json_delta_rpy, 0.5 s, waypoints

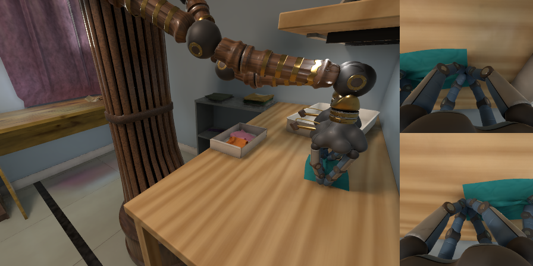R 797 42 822, 0 -4 -100, 66 75 -3, 7, tips 0 -11 183, 11 0 182, -1 15 181, -9 0 183. L 780 208 819, 0 3 -100, -75 66 2, 5, tips 0 11 180, 17 0 179, 1 -13 179, -12 -1 180. Base. Camera 826 -540 1178, -62 68 -40, 75 66 -4

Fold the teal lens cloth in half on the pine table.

{"right": {"position": {"x": -1.0, "y": -0.3, "z": -6.3}, "rotation": {"roll": 0.0, "pitch": 0.2, "yaw": 0.0}, "grip": 0.00, "thumb": {"thumb_x": 0.0, "thumb_y": 17.3, "thumb_z": -6.7}, "index": {"index_x": -19.3, "index_y": 0.6, "index_z": -6.7}, "middle": {"middle_x": 1.5, "middle_y": -17.7, "middle_z": -7.8}, "ring": {"ring_x": 17.1, "ring_y": 0.0, "ring_z": -7.6}}, "left": {"position": {"x": 0.2, "y": 0.0, "z": -3.4}, "rotation": {"roll": 0.0, "pitch": 0.2, "yaw": 0.0}, "grip": 0.00, "thumb": {"thumb_x": 0.0, "thumb_y": -9.5, "thumb_z": 0.1}, "index": {"index_x": -9.9, "index_y": 0.0, "index_z": 0.1}, "middle": {"middle_x": -0.6, "middle_y": 10.9, "middle_z": 1.0}, "ring": {"ring_x": 10.7, "ring_y": 1.1, "ring_z": -0.8}}, "base": {"forward": 0.2, "left": 0.0, "turn_left": 0.0}}
